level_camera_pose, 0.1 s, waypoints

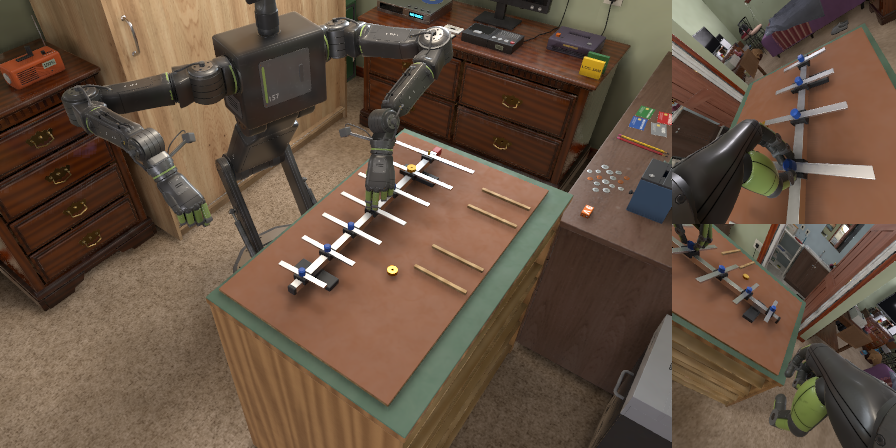R -369 913 953, 0 100 0, 76 0 -66, 15, tips 18 26 107, 17 68 107, 6 43 74, -10 40 66, -21 39 60. L 77 980 1084, 0 100 0, 13 0 99, 13, tips 15 -30 125, 24 -58 127, 7 -57 126, -10 -43 56, -22 -42 51. Base. Camera 1926, -2 70 72, 100 3 0
R408728488500600500576500434015t500500500i500500500m500500500r500500500l500500500 L519745521500600500513500599013t500500500i500500500m500500500r500500500l500500500 B500500500

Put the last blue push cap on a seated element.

R408728488500600501576500435015t500500501r500500499l501500500 L519744521500600500512500599024t500505499i500490499m500491499r500501502l501502501
